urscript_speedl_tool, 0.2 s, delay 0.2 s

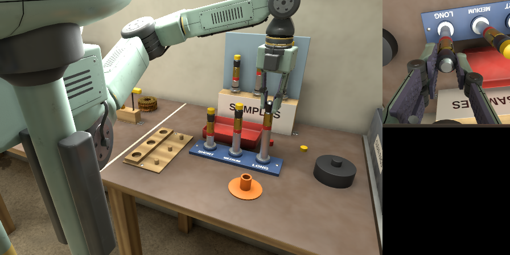R 209 279 666, 0 100 0, -84 0 55, 22. Base. Camera 1236, 0 47 88, 100 1 0

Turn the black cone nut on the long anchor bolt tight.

speedl(in_tool([0.000, 0.003, 0.006, 0.00, 0.01, 2.26]), a=5)
rq_move(254)
set_base([0.000, 0.000, 0.00])
